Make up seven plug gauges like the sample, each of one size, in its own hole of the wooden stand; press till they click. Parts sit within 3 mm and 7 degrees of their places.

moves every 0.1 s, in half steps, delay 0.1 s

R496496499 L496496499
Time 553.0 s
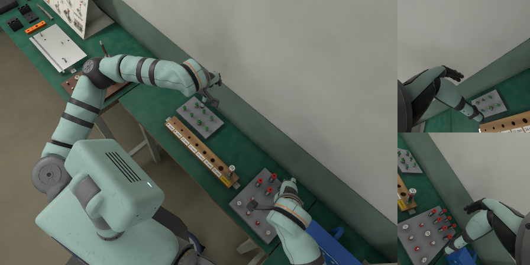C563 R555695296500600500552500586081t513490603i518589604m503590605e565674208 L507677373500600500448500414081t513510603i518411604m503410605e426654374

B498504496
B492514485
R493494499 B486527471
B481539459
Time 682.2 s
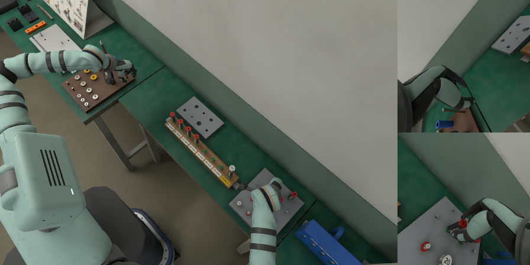C563 R561744314500600501573500569019t513518604i513561605m505537563e527700224 L427722424500600500427500432017t513481604i513440606m505463562e338674390

R498500499t500503500i500497500
Rt500499500i500499500
hold
Rt500502500i500498500
Rt500505500i500496500
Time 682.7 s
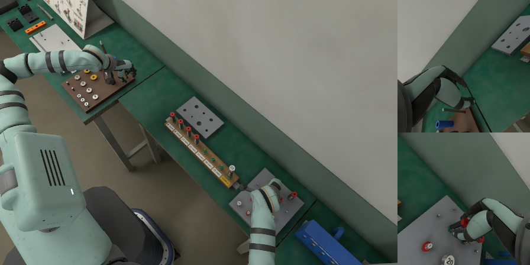C563 R561745314500600501573499569015t513520604i513559605m505537562e527700224 L427722424500600500427500432017t513481604i513440606m505463562e338674390

Ri500496500
Rt500505500i500496500
Rt500504500i500496500
Rt500504500i500495500
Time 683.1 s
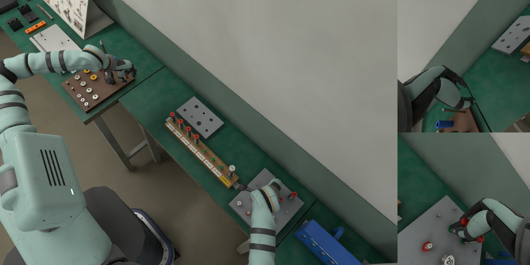C563 R561745314500600501573499569008t513525605i513554605m505537562e527700224 L427722424500600500427500432017t513481604i513440606m505463562e338674390

Rt500499500i500497500
Rt500504499i500496499
Rt501509497i501493497m500500498
Rt501513496i502491496m500500497
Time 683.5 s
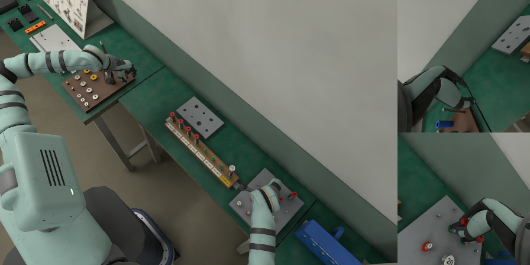C563 R561745314500600501573499569006t513526605i513552605m505537562e527700224 L427722424500600500427500432017t513481604i513440606m505463562e338674390

hold
Ri502490497m500500497
hold
Rt501510497i501490497m500500497
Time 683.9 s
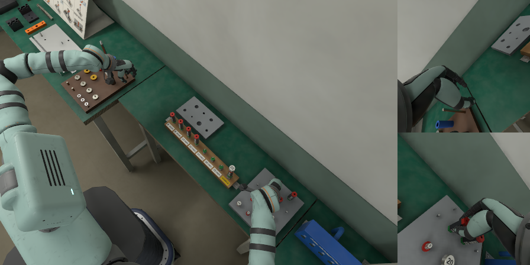C563 R561745314500600501573500569005t513527604i514552605m505537558e527700224 L427722424500600500427500432017t513481604i513440606m505463562e338674390

hold
R498494499
R498484499m500500498
R496470498
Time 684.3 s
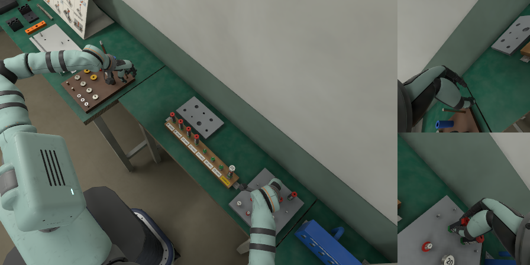C563 R561744314500600501573500569005t513527604i513552605m506537556e527700224 L427722424500600500427500432017t513481604i513440606m505463562e338674390

R488454505
R475444516m500501498
R454440529
R437440540
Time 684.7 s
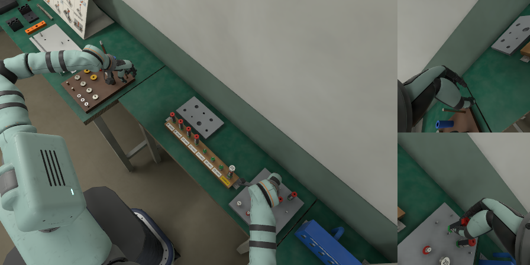C563 R557735316500600501573499569005t513527604i513552605m506538553e528696225 L427722424500600500427500432017t513481604i513440606m505463562e338674390

R431442546
R430442548
R430442548
R428446547
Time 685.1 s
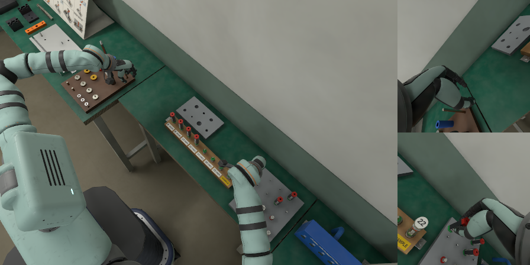C563 R542722327500600501573499568005t513527604i513552605m506538553e530692235 L427722424500600500427500432017t513481604i513440606m505463562e338674390

R425464550
R423486553
R423510553
R423526553
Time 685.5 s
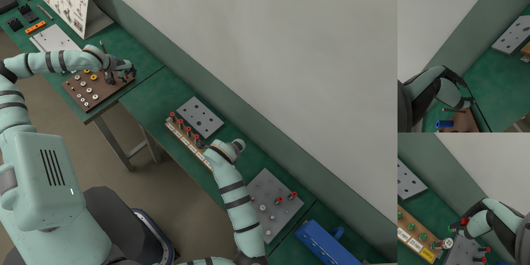C563 R523718341500600501573500568005t513527604i513552605m506538553e529688254 L427722424500600500427500432017t513481604i513440606m505463562e338674390

R424532551
R425534550
R433536543
R447538535
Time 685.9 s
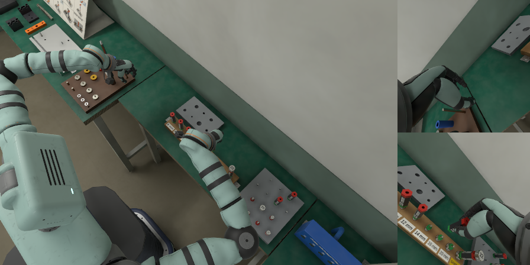C563 R507726353500600500573500568005t513527604i513552605m506538553e523692269 L427722424500600500427500432017t513481604i513440606m505463562e338674390

R471538519
R489534503
R497522496
R499508497
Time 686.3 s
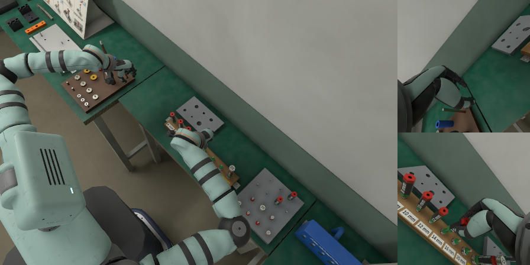C563 R503733355500600501573500569005t513527604i513552605m506538553e521696272 L427722424500600500427500432017t513481604i513440606m505463562e338674390

hold
hold
hold
hold
hold
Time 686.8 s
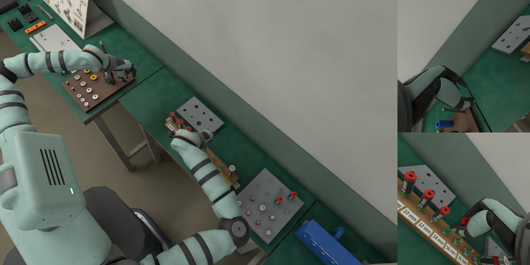C563 R503734356500600501573500569005t513527604i513552605m506538553e521697272 L427722424500600500427500432017t513481604i513440606m505463562e338674390

hold
R500496496
hold
R502496496
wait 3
R499500497
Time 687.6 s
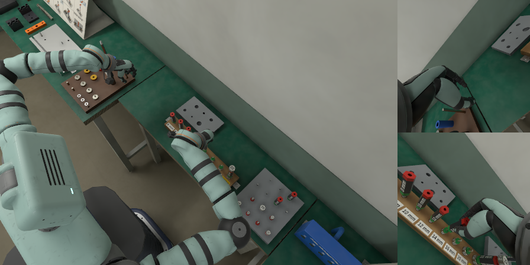C563 R503734355500600501573500569005t513527604i513552605m506538553e521697272 L427722424500600500427500432017t513481604i513440606m505463562e338674390

R499504497
R499506497
R499508497
R499508497
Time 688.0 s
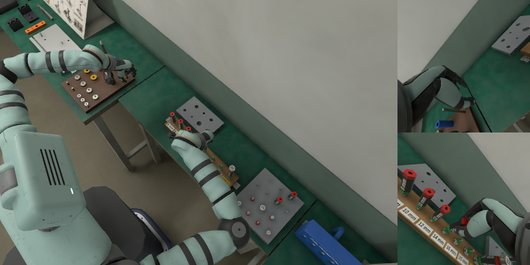C563 R503736355500600501573499569005t513527604i513552605m506538553e521698272 L427722424500600500427500432017t513481604i513440606m505463562e338674390

R500504496
R500502496
hold
hold
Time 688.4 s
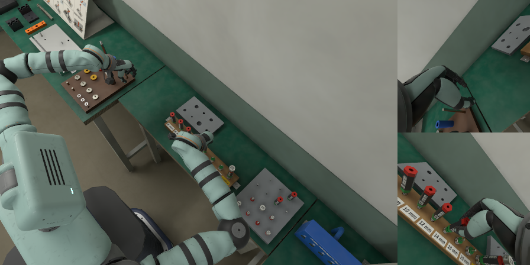C563 R503737355500600501573499569005t513527604i513552605m506538553e521699272 L427722424500600500427500432017t513481604i513440606m505463562e338674390

R499496497
Rt503513496i502488496
R499502497t503520492i503481492
R500510496t503523491i504478491
R500514496
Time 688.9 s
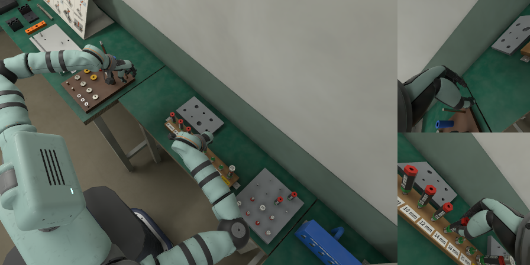C563 R503738355500600501573499569004t514528604i513552605m506538553e521699272 L427722424500600500427500432017t513481604i513440606m505463562e338674390

R500516496
R500518496
R499520497
R501520498
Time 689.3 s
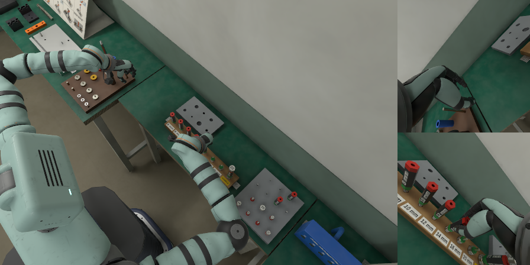C563 R503740355500600501573499569004t514528604i513552605m506538553e521701271 L427722424500600500427500432017t513481604i513440606m505463562e338674390

hold
R500506496
R500496496
R502488496
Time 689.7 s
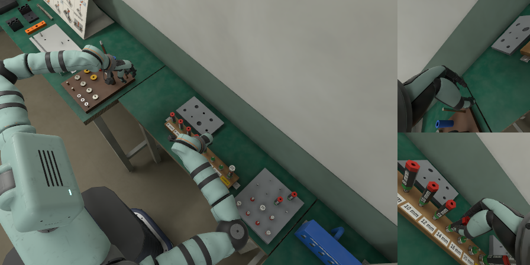C563 R503740355500600501573499569004t514528604i513552605m506538552e520701271 L427722424500600500427500432017t513481604i513440606m505463562e338675390

R500484496
R497484496
R497488496
hold
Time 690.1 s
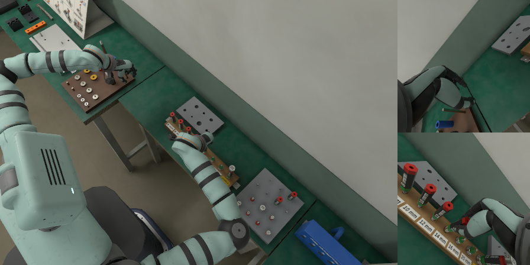C563 R503738355500600501573499569004t514528604i513552605m506538552e521699271 L427722424500600500427500432017t513481604i513440606m505463562e338674390

hold
hold
R499502497
R497508496t501517493i503483493
